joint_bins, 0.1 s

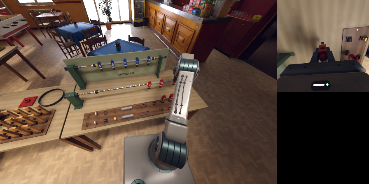R joints 23 57 -7 60 6 64 54, 661 -290 136, 0 0 -100, -99 -13 0, 23. Torso joints 537. Base. Camera 1 143 765, 65 -6 -76, -9 -100 0

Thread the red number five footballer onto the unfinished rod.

126 126 128 132 128 126 130 0 128 128 128 128
